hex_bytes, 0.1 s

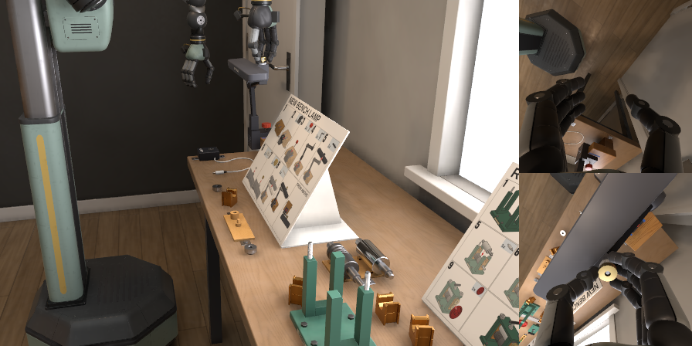R 4 196 1531, -1 100 0, 51 0 86, 23, tips 0 -18 145, 23 13 145, 0 23 148, -23 13 146. L -237 348 1982, 0 100 1, 72 0 69, 61, tips 0 40 145, 23 -38 146, 0 -38 146, -23 -38 146. Base. Camera 557, 0 35 94, 100 0 0

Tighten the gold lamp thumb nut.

8097FE7FC7FE800ABAEF88007ED807800800800800816803800800800800800800800800800831800800800800800800800800800800800800800800800
